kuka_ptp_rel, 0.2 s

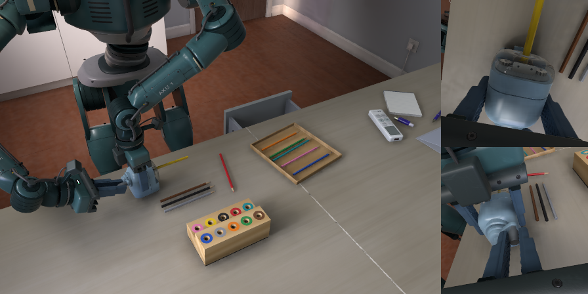R joints 48 49 -78 78 -39 62 -105, 423 -137 72, -16 90 -42, 99 17 -1, 13. L joints 85 -6 -119 79 90 -62 7, 389 -82 48, 1 1 -100, 99 16 1, 61. Torso joints 408. Base. Camera 1124 -171 762, -70 31 -65, 40 92 0

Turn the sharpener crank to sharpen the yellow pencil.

R: PTP_REL {A1 -2.15, A2 -1.62, A3 -1.54, A4 -3.41, A5 1.31, A6 -0.53, A7 -4.60}
R: GRIP(11.9)
L: PTP_REL {A1 0.00, A2 0.00, A3 -0.02, A4 0.04, A5 -0.03, A6 0.02, A7 0.06}
L: GRIP(44.2)
